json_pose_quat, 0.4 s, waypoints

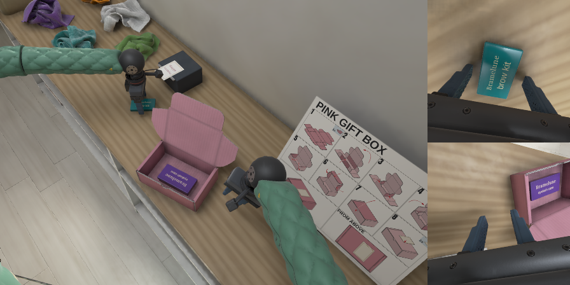R 686 -270 148, -5 37 -93, -14 92 38, 40. L 838 288 24, 0 0 -100, -76 -65 0, 85. Base. Camera 310 -502 1037, 45 36 -82, 63 -78 0
{"right": {"position": [0.686, -0.270, 0.148], "rotation": [0.013, 0.076, -0.978, -0.191], "gripper": 0.040}, "left": {"position": [0.838, 0.288, 0.024], "rotation": [0.001, 0.907, -0.420, -0.001], "gripper": 0.085}, "base": [0.000, 0.000, 0.000]}

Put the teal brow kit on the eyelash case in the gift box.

{"left": {"position": [0.838, 0.289, 0.013], "rotation": [0.001, 0.908, -0.418, -0.001]}}
